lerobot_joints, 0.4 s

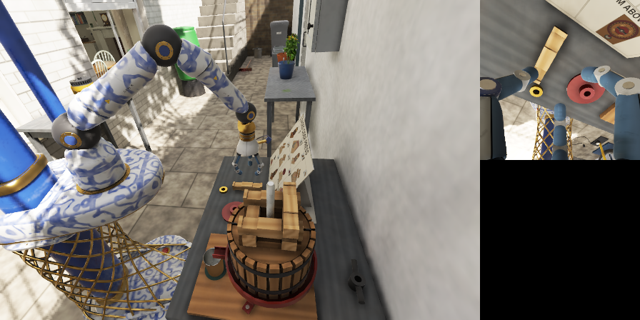R joints -3 51 8 93 -11 37 127, 556 81 141, -1 -1 -100, -33 -94 1, 62, tips 0 -39 146, 34 19 147, -33 19 147. Torso joints 506. Base. Camera 429 -616 701, 11 80 -58, 98 -18 -8
{"j1.pos": -3.4, "j2.pos": 51.0, "j3.pos": 8.4, "j4.pos": 92.9, "j5.pos": -11.2, "j6.pos": 37.4, "j7.pos": 127.1, "grip.pos": 44, "thumb_x.pos": 0.0, "thumb_y.pos": -39.3, "thumb_z.pos": 146.3, "index_x.pos": 33.7, "index_y.pos": 19.4, "index_z.pos": 146.7, "middle_x.pos": -33.5, "middle_y.pos": 19.4, "middle_z.pos": 146.7, "t1.pos": 506.5, "forward.pos": 0.0, "left.pos": 0.0, "turn_left.pos": 0.0}

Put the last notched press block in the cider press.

{"j1.pos": -7.6, "j2.pos": 59.7, "j3.pos": 6.0, "j4.pos": 91.5, "j5.pos": -11.0, "j6.pos": 29.5, "j7.pos": 129.6, "grip.pos": 44, "thumb_x.pos": 0.0, "thumb_y.pos": -39.4, "thumb_z.pos": 146.3, "index_x.pos": 33.8, "index_y.pos": 19.6, "index_z.pos": 146.7, "middle_x.pos": -33.6, "middle_y.pos": 19.6, "middle_z.pos": 146.8, "t1.pos": 506.5, "forward.pos": 0.0, "left.pos": 0.0, "turn_left.pos": 0.0}
